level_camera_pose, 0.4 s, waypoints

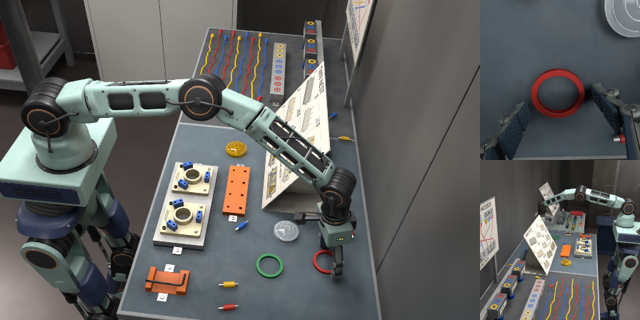R 281 977 641, 13 99 1, -16 1 99, 87. Base. Camera 1001, 3 70 71, 100 -4 0
R570744410513599501484501599087 B500500500

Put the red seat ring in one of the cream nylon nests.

R570744410513599501484501599053
